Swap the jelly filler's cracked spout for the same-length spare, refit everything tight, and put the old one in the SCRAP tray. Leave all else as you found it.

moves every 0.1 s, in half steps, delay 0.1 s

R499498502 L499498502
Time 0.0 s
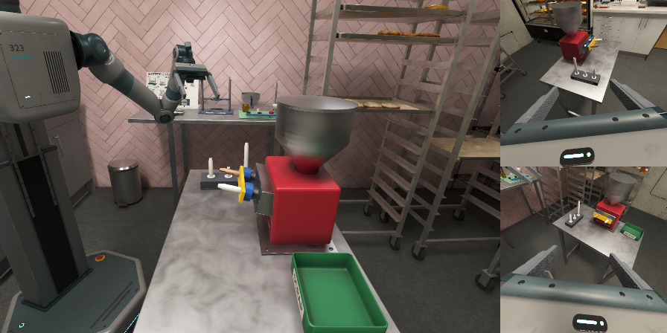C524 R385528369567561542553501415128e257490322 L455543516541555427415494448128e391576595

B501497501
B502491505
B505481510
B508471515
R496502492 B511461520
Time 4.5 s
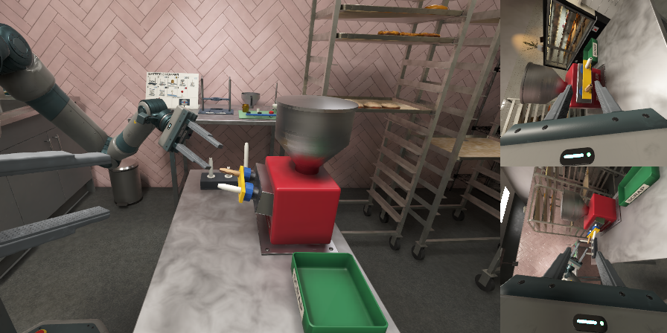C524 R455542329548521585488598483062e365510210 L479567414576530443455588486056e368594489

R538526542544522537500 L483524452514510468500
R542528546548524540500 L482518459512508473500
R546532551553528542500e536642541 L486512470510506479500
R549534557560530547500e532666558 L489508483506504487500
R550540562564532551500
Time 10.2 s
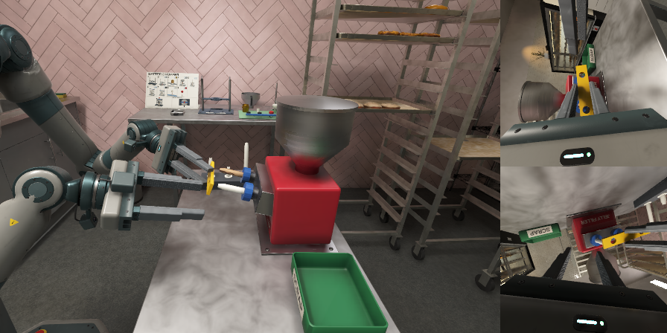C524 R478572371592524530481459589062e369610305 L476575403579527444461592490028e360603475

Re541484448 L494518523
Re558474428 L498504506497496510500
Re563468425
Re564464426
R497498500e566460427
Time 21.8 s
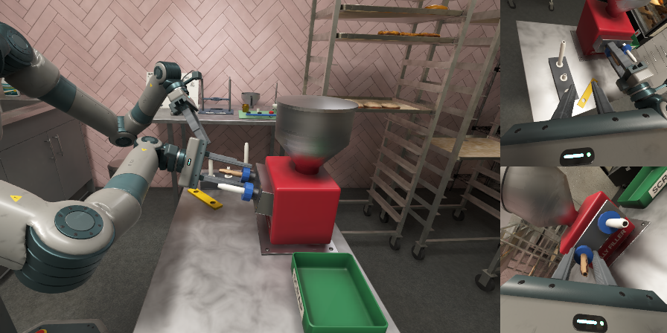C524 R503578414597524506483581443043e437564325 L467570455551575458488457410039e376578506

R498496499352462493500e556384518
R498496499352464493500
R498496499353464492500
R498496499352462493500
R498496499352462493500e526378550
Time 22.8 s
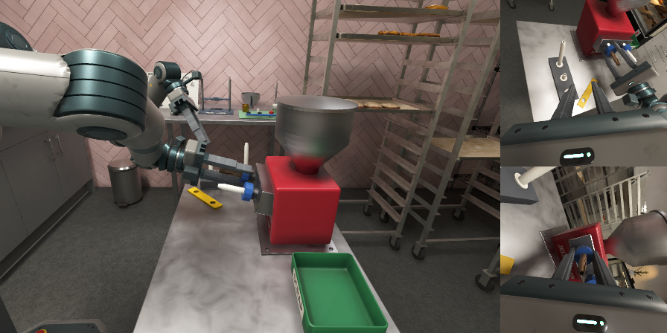C524 R503578414597524505525407472043e452515341 L467570454551575458488457410039e376577506

R498498499420480496500
hold
hold
hold
R498498499500500500500
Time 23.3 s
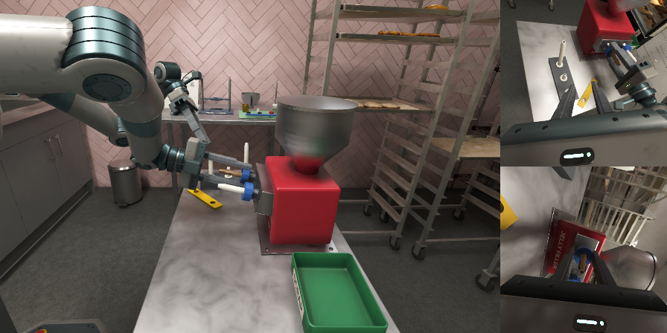C524 R503578414597524506523404519043e450503350 L467570455551575458488457410039e376577506

R498498499500500500512
hold
R498498499506502499505
R497498500543510502500
R496498499590522505500
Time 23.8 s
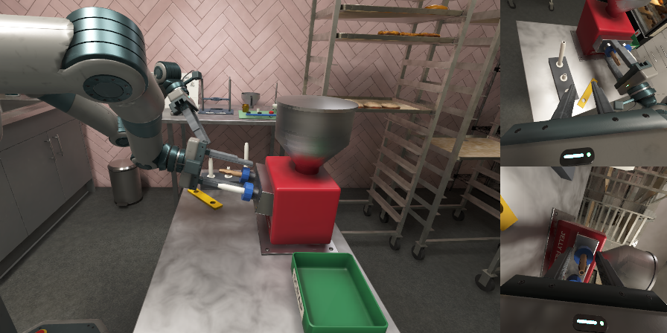C524 R503578414597524505523404517060e450503350 L467570455551575458488457410039e376577506

R497498497628532506500
R498498496644536506500
R501496496650536505500
R500496497650536505500
R498496496650536505500
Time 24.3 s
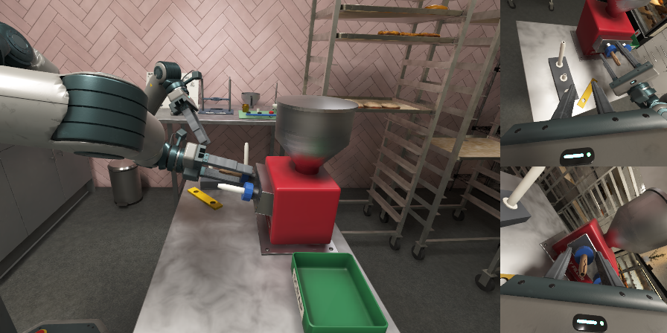C524 R503578414597525505521433429060e452521337 L467570454551575458488457410039e376577506

R497498497650538505500
R498498496648538504500e466618463
R500498497648538504500
R500496497648536504500
R497496497650536505500
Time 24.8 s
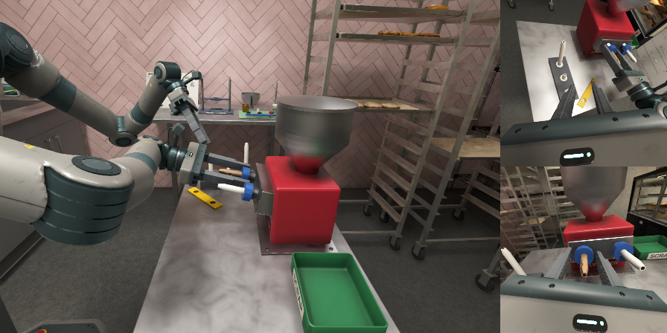C524 R503578414597525505496534406060e446546328 L467570455551575458488457410039e376578506

R497496497650536505500e438610493
R497498497650538505500
R498498499648538504500
R497498497647538505500e422596518
R497496497647536505500
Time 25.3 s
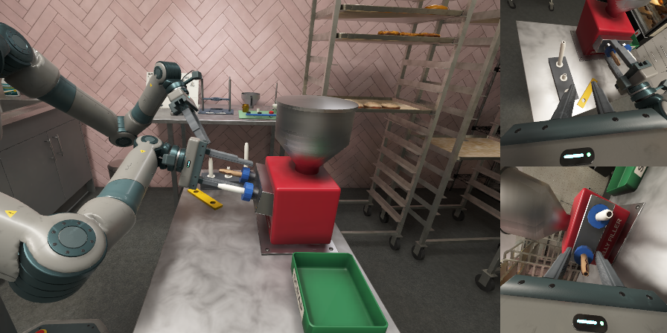C524 R503578414597525505476596490060e433570326 L467570455551575458488457410039e376578506

R497496497648536504500e417580530
R497498497650538505500
R497498497650538505500e412568546
R497500497648538507500
R497498497642536504460e414550553
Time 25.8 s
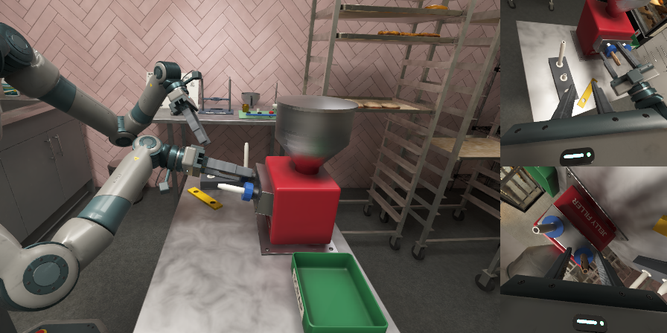C524 R503578414597525506483550585060e415587333 L467570455551575458488457410039e376578506

R497498497604526504460
R498498496557514501460
R498498499521506500490
R498498499500500500490
R498498499456488497490
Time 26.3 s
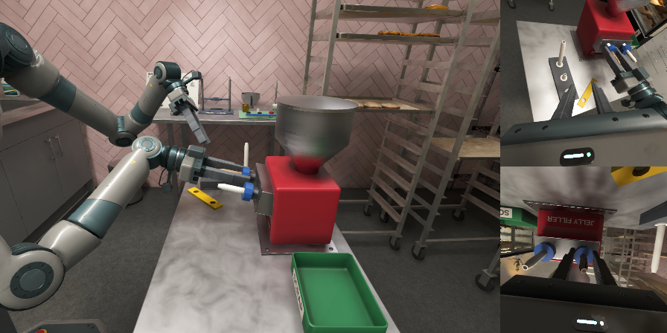C524 R503578414597524505496495600043e402594340 L467570455551575458488457410039e376577506

R498498499409476494500e561468462
R498498499370468493500
R498498499356464492500e593440448
R498498499350462492500
R498498499350462492500e594422459
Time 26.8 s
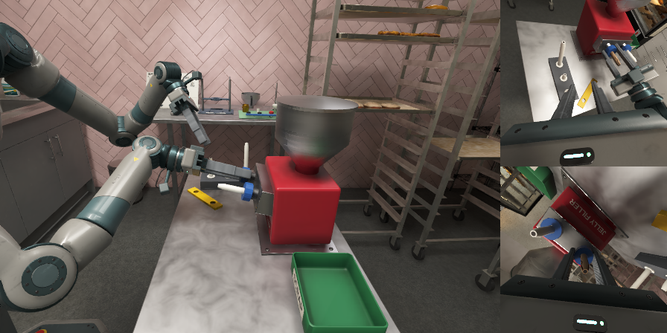C524 R503578414597524505480562576043e413588333 L467570454551575458488457410039e376578506

R498498499350462492500
R498498499350462492500e587408474
R498498499350462492500
R498498499350462492500
R498498499352462493500e572392495
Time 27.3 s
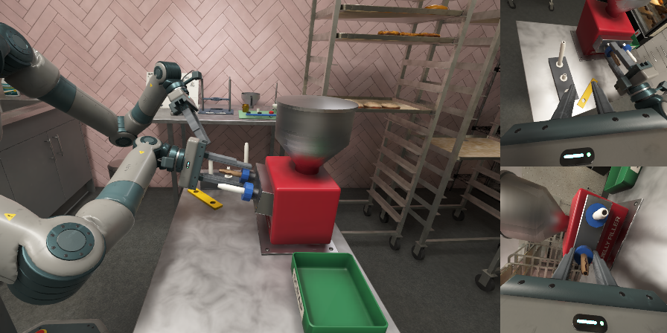C524 R502578414597524506478594474043e432571326 L467570454551575458488457410039e376578506

R498498499352462493500
R498498499352462493500
R498498499350462492500e553382521
R498498499350462492500
R498498499350462492500
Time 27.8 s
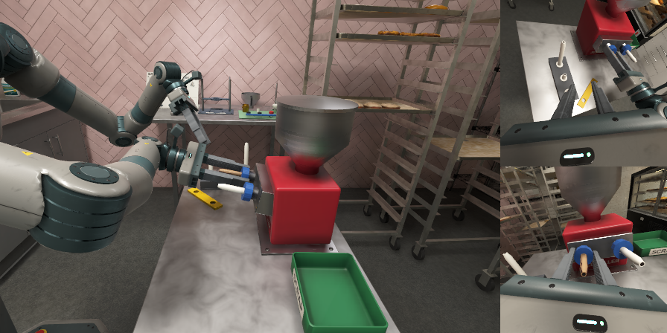C524 R502578414597524505501519402043e445548327 L467570455551575458488457410039e376578506

R498498499352462493500
R498498499352462493500e522376558
R498498499352462493500
R497498500350462492500
R497498500350462492500
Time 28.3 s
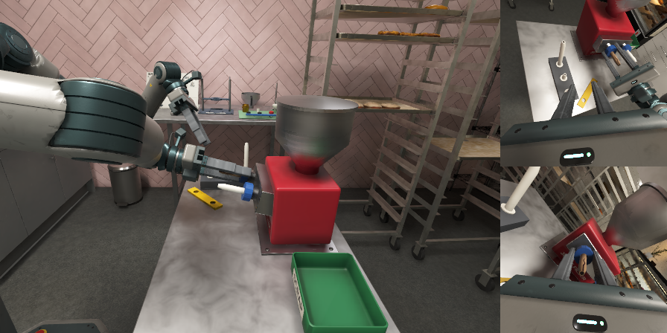C524 R502578414597524505523422441043e452523336 L467570454551575458488457410039e376578506

R498498499357464493500
R498498499395474495500
hold
hold
hold
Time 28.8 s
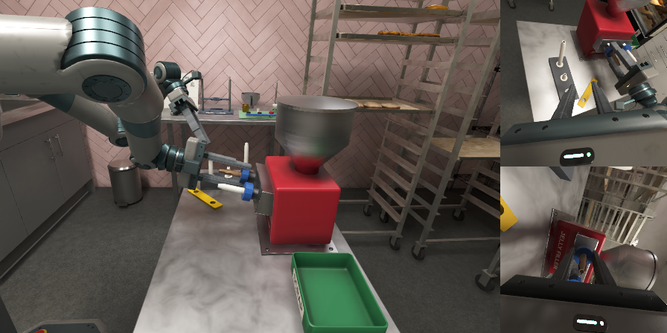C524 R502578414597524505523404518043e450503349 L467570455551575458488457410039e376578506

hold
R498498499500500500500
R498498499500500500512
hold
hold
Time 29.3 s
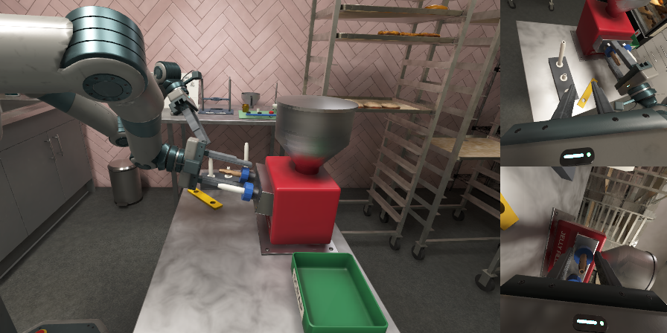C524 R502578414597524505523404519055e450503350 L467570455551575458488457410039e376578506

hold
R498496499521506500506
R498498499567516504500
R498498499611528504500
R498498496638534506500
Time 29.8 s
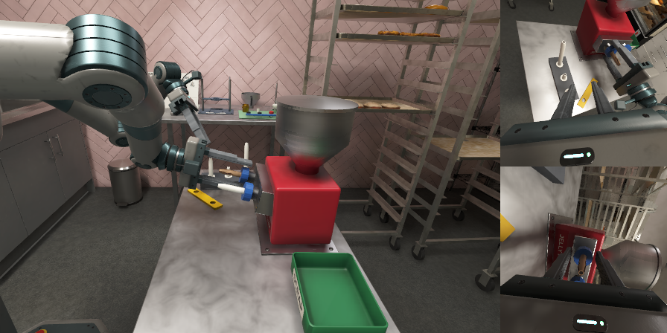C524 R502578414597524505524403497061e450505348 L467570455551575457488457410039e376578506

R498498496647536505500
R498498496650536505500
R497498497650536505500
R498498496650536505500
R498496496648536504500
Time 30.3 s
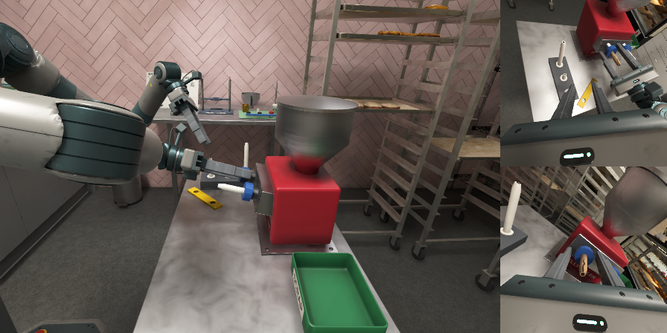C524 R502578414597525505515460410061e451529334 L467570455551575458488457410039e376578506

R500496497648536504500
R498498499648536504500e454616477
R498498499650538505500
R496498499650538505500
R497498497648536507500
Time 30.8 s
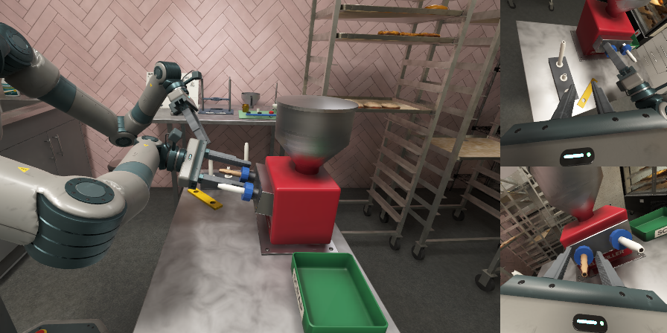C524 R502578414597525505488562422061e443554326 L467570455551575458488457410039e376578506

R497498497647536505500e430602506
R497496497648536504500
R498496499648538504500e423590524
R498498499650538505500
R498498499648538507500e415578536
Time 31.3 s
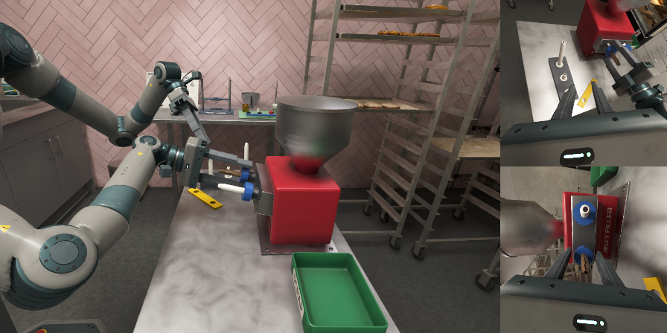C524 R502578414597525506475594523061e428576327 L467570455551575458488457410039e376578506

R497498497648538507500
R497496497647538505500e411562548
R497498497648538504500
R498498496627532504460
R498500496581520503460e452526530
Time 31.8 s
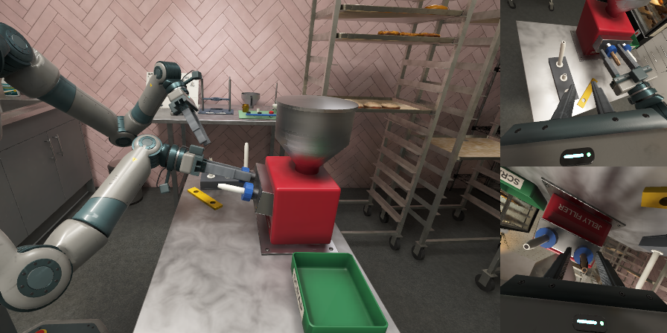C524 R502578414597525505490520597061e409591336 L467570455551575458488457410039e376577506

R498498496537510500460
R497498497511502499490
R497498497481494497490
R497498497433482496490
R497498497387472494500e574460455
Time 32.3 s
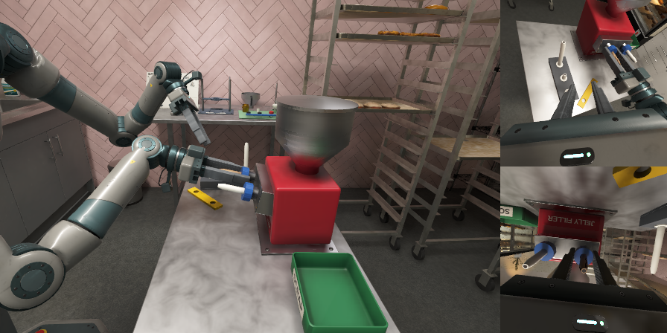C524 R502578414597524505494501600042e402594340 L467570455551575458488457410039e377578506

R498498499363464492500
R498498499353462492500e595434449
R498498499352462493500
R498498499350462492500e592418462
R498498499352462493500
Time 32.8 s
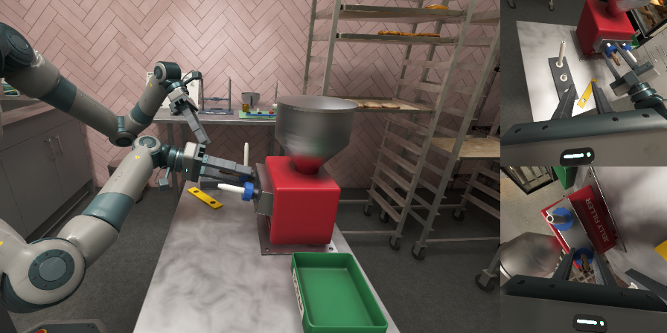C524 R502578414597524505477584550042e419584330 L467570454551575458488457410039e376578506

R498498499352462493500e586404475
R498498499352462493500
R498498499352462493500
R498498499352464493500e570392501
R498498499352464493500
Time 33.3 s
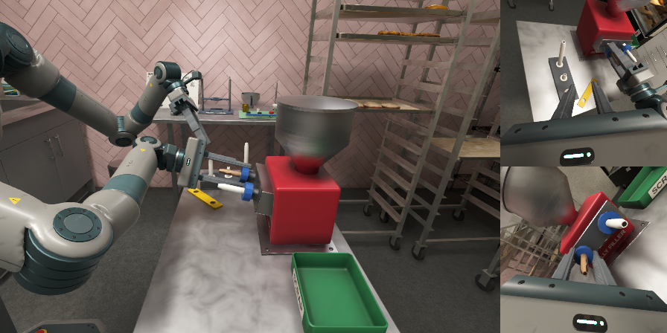C524 R502578414597524506483581443042e436565325 L467570455551575458488457410039e376577506

R497498500352464493500
R496498499352464493500
R496498499352464493500e541380535
R496498499352464493500
R496498499350464492500
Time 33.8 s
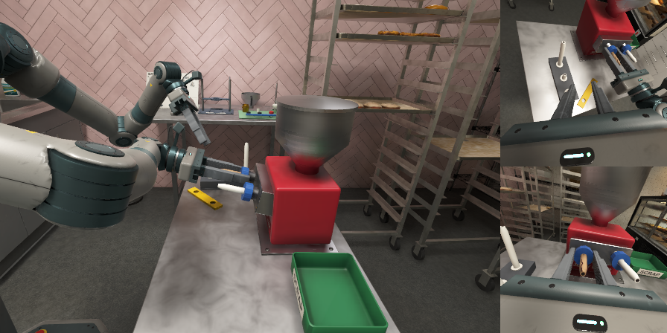C524 R502578414597524506509486401042e448541329 L467570454551575458488457410039e376578506

R494498498350464492500
R493498499350464492500
R491498498352464493500
R490498499353464492500
R493498499375470494500
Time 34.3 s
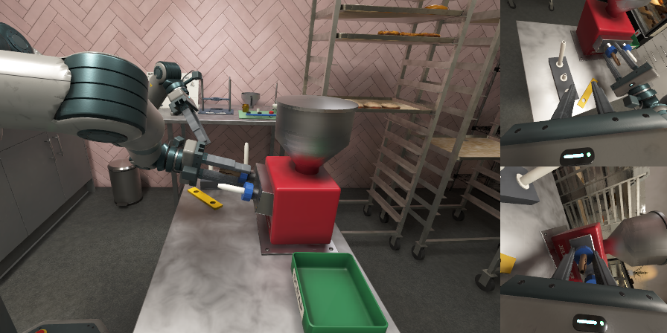C524 R502578414597523506524407472042e452516340 L467570455551575458488457410039e376578506

R496498499419482497500
hold
hold
hold
hold
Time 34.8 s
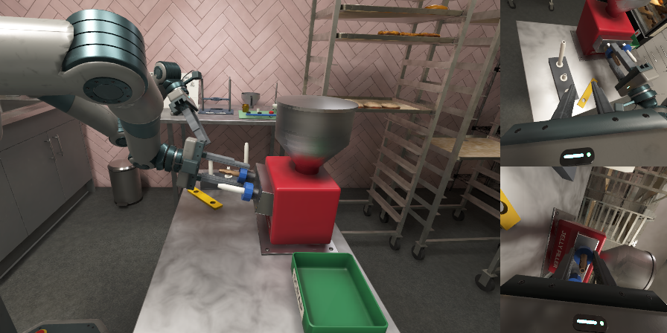C524 R501578414597524505522404519042e450504350 L467570455551575458488457410039e376577506

R494498498
R488498498e504510493
R471494497e504520485
R454488496e503518490
R434482494e500510500
R417480493 L499498492500498500500
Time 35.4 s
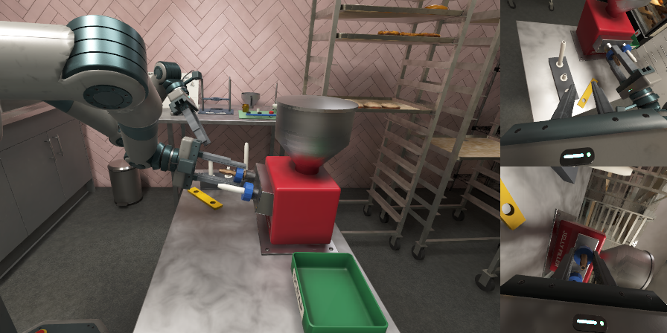C524 R498578414597524505523404519042e450506348 L467570455551575458488457410039e376577506

R407478487502500501500 L510494469496492502500
R409480471505502504500 L524490437493486505500
R437488429514508512500 L538486404489480509500
R472498388524516518500 L548484381487476513500e594496441
R496506356530520523500 L552482369484474513500e597494430
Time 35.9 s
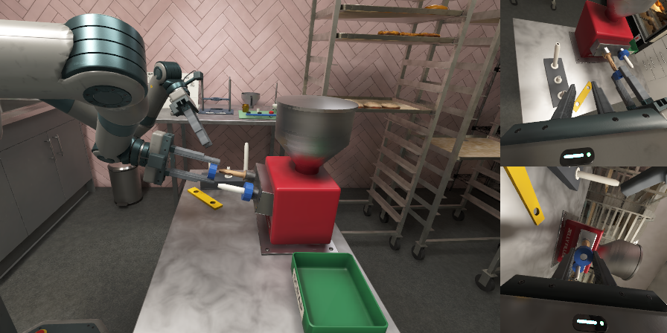C524 R480574410596527505525405516042e450505347 L471569447552575458495454411039e383579501

R506510343533520525500 L551482371485472511500e594486435
R506510343534520528500 L544484385487476510500e581482440
R506508346534522528500 L533486408489480509500e565484447
R505508348534522528500 L520490441493488505500
R505508348532520527500 L509494471496494502500
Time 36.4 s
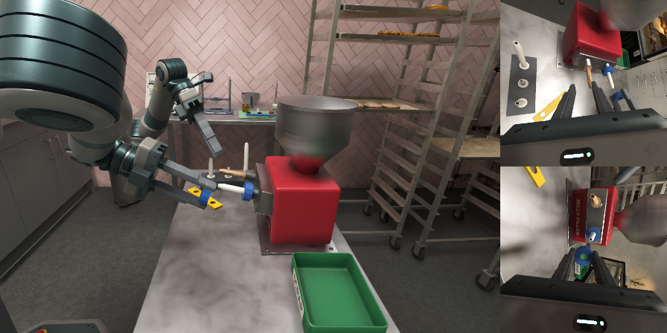C524 R481576378590544500544411489042e455504313 L482566422552575460516446417039e402576488

R506510346532520527500
R505510348533520525500
R504510349534520528500
R504508355533520525500
R503506372529518524500
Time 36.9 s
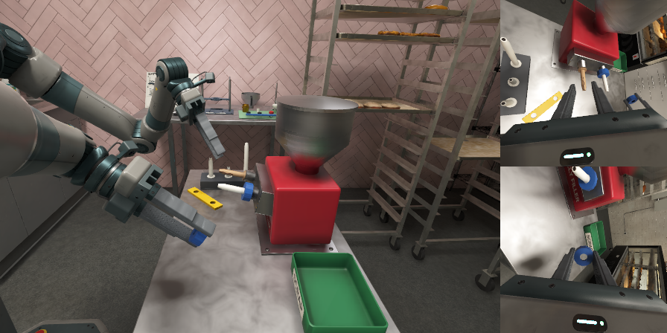C524 R483579346579561500557427462042e445501271 L483565418553575460518444419039e404576485

R502504398523514519500
R501502436514508512500 L497498500
hold
R498500493502502501500
hold
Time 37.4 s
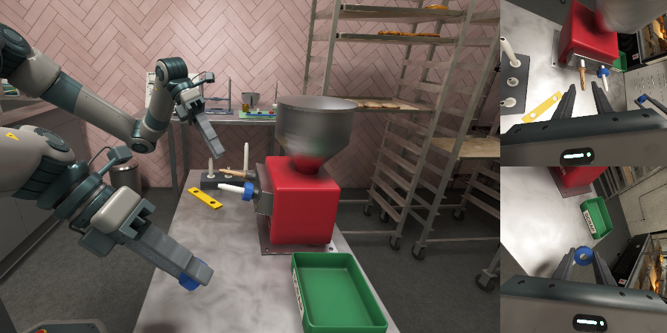C524 R484580326571571504561442446042e429499246 L483565418553575460518445419039e404576485

hold
hold
hold
hold
L497498503
hold
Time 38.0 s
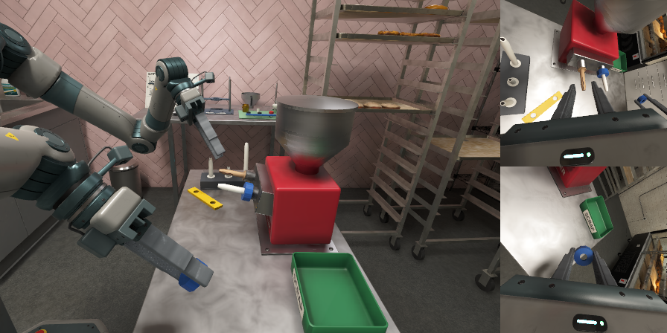C524 R484580326571571504561442446042e429499246 L483565418553575460518445419039e404576485

hold
hold
hold
L512520489
L525540479
L532552474
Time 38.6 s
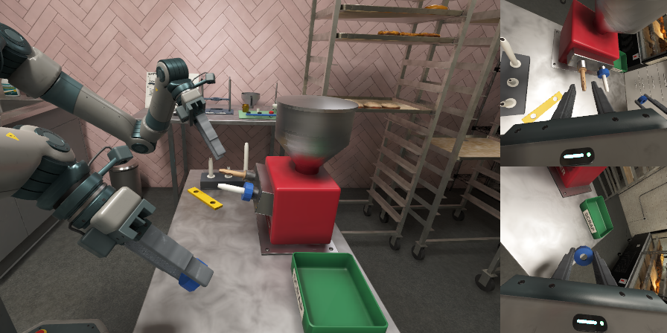C524 R484580326571571504561442446042e429499246 L484567417553575460518445419039e404576485

L531548476
L525540479
L521532481
L515520489
hold
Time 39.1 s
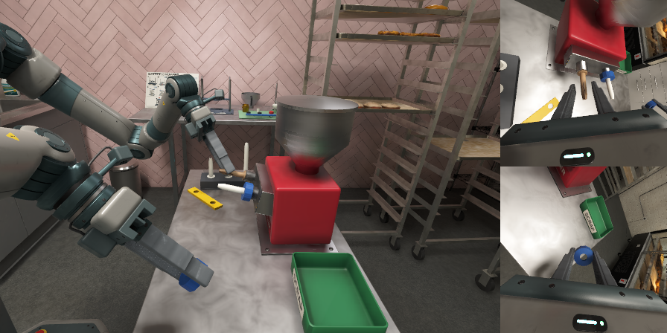C524 R484580326571571504561442446042e429499246 L490576413553575460518445419039e403579480

hold
L497498500500500500460
hold
hold
hold
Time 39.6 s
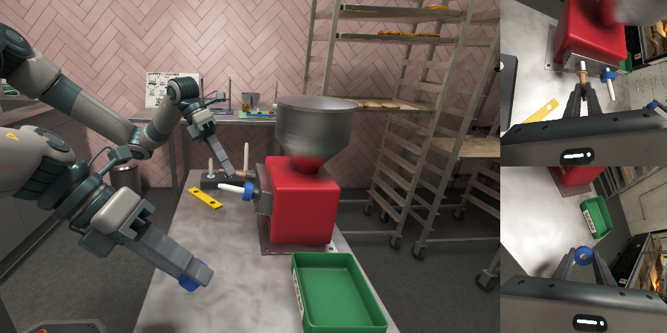C524 R484580326571571504561442446042e429499246 L491577412553575460518445419013e403580480

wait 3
L480494502
L460490501
L433482499
L419478494
L416470479504504498500e496500507
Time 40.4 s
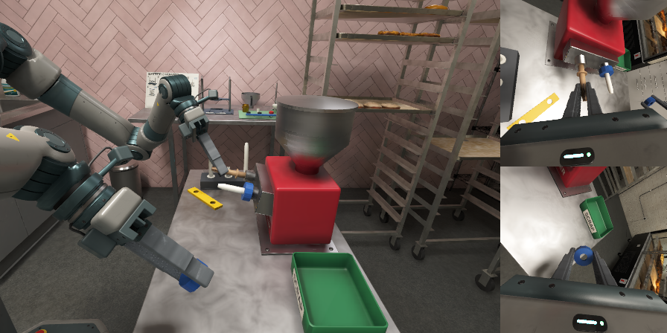C524 R484580326571571504561442446042e429499246 L484576412553575461518445419013e402581481

L422464456508508496500e522478508
L439456420516516493500e566442503
L458452392523524491500e603406489
L486456373530528489500e625388466
L514468368530530489500e623390441
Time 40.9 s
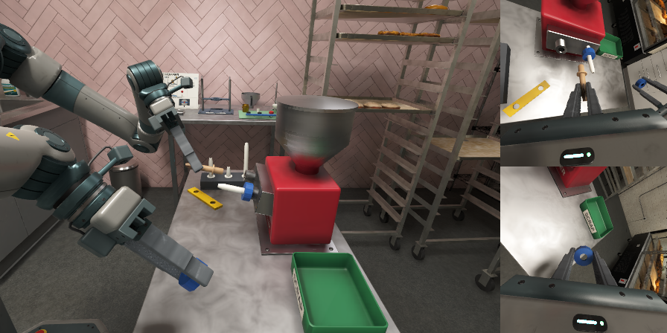C524 R484580326571571504561442446042e429499246 L471568398553577464508453412013e408574482

L550490378529528488500e600416422
L578510391526526488500
L604526407522522490500
L618536421519520490500
L626544431516518490500
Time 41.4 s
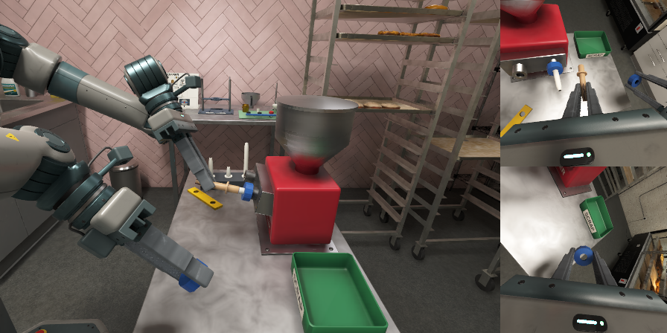C524 R484580326571571504561442446042e429499246 L485568374552580470488472405013e429557467

L628546435516516490500
L629546436516516490500
L628546438516516490500
L628546438516516490500
L626548436516516490500
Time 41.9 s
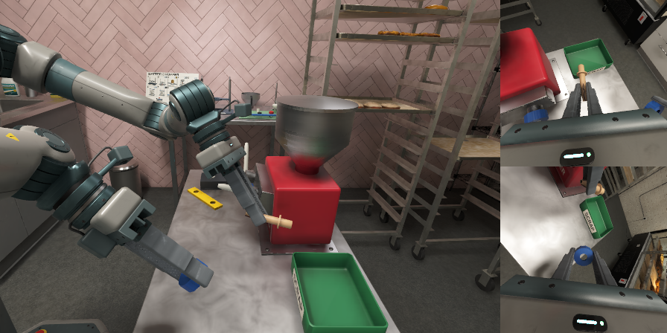C524 R484580326571571504561442446042e429499246 L512579360553581474476485404013e436551451

L624544439516514490500
L618542443515514489500
L604536451513512490500
L586530460511510491500
L556518474508508494500
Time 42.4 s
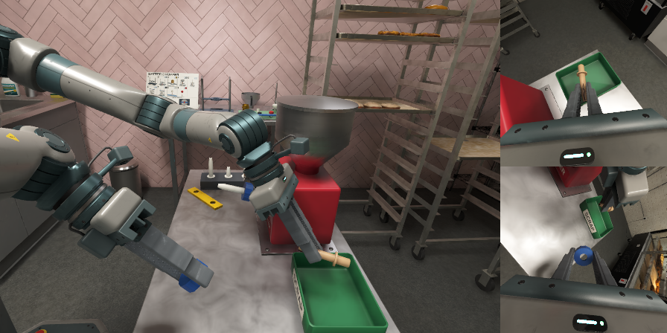C524 R484580326571571504561442446042e429499246 L537588348555581477465497406013e441542427

L529508488
hold
hold
hold
hold
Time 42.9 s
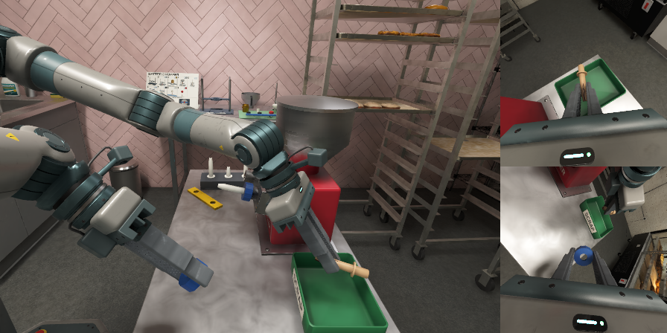C524 R484580326571571504561442446042e429499246 L543590345556580478463500407013e441538417

L496526502
L495554503
L495572503
L495566503498500499500
L495554503
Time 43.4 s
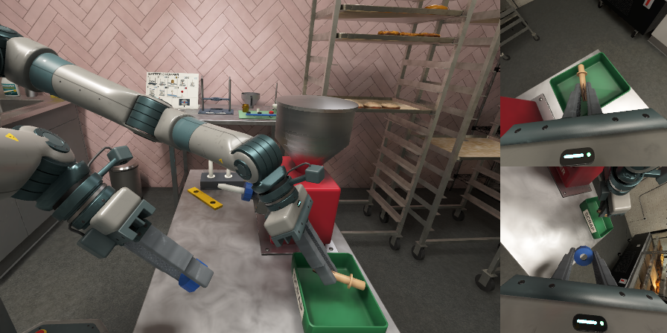C524 R484580326571571504561442446042e429499246 L543599345556580478463500407013e440541416

L495538503
L495522503
L496508502500500500519
hold
hold
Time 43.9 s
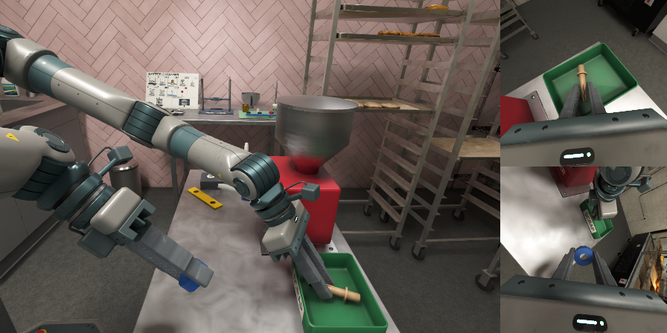C524 R484580326571571504561442446042e429499246 L542606345556580478463500407032e438544415

hold
hold
hold
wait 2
L496496505
hold
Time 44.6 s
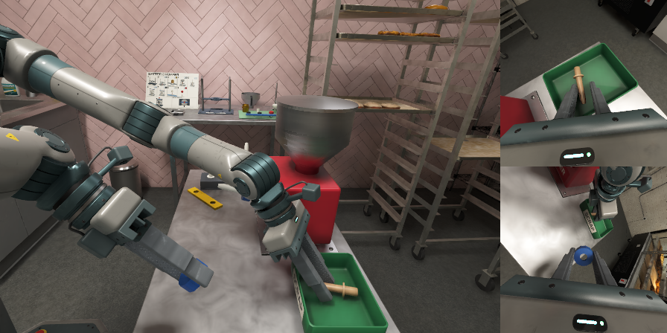C524 R484580326571571504561442446042e429499246 L542606345556580478463500407032e438544414

hold
hold
hold
L477474499
L457450498
L437426497
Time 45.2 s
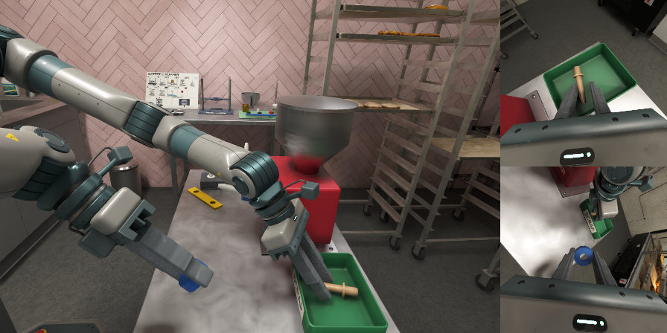C524 R484580326571571504561442446042e429499246 L541604345556580478463500407032e438544415

L428418502500500500504
L418416520
L409420541
L397424567
L388428584500500500500
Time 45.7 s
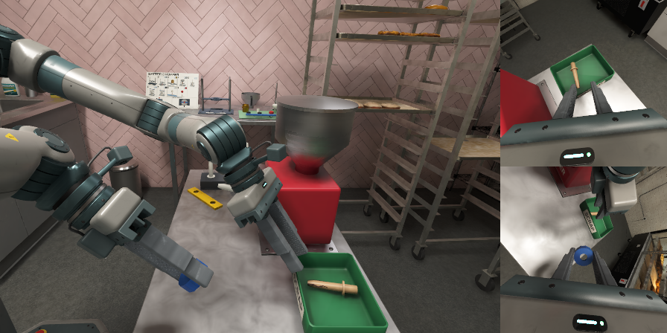C524 R484580326571571504561442446042e429499246 L525588348556579478463500407036e440546431

L385430594
L384430596e481510610
L384432598499500502500e478506607
L387432601
L392438610500500500500
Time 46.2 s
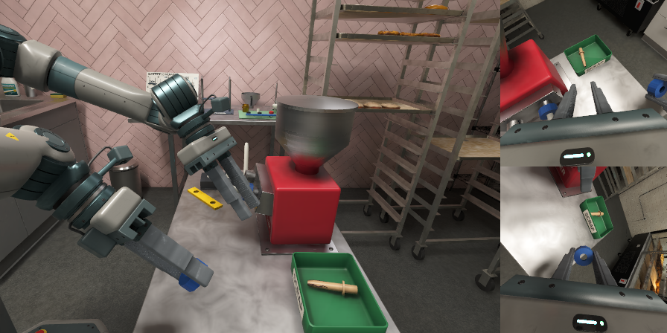C524 R484580326571571504561442446042e429499246 L501573367557579477463500407036e437548456

L400442617500502500500
L412452630
L424460640500504503500
L442472650500506503500
L457486657502508501500
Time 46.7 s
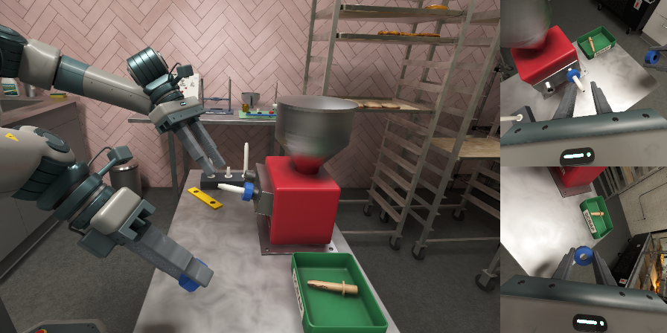C524 R484580326571571504561442446042e429499246 L483562393557578476461500408036e429546481

L469500662500508500500
L475512661498506499500
L473526657500506497500
L467538652498504496500e347480630
L460550644498504493500e336472621
